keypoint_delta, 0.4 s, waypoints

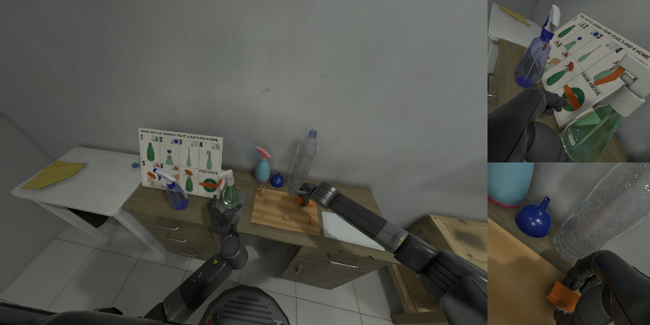R 273 653 418, 0 100 1, 17 -1 99, 35, tips 15 22 125, 21 72 126, 4 72 125, -13 74 122, -27 76 109. L -69 587 368, 29 37 88, 95 0 -31, 96, tips 15 12 123, 21 -106 124, 4 -106 126, -13 -107 122, -28 -104 102. Base. Head 7 44. Camera 688, 0 70 72, 100 0 0

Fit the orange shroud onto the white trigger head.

R500500500501500506499500494t500505500i500494500m500494500r500494500l500496500 L500500500500500500500500500t500500500i500500500m500499500r500501500l500500501 B500500500
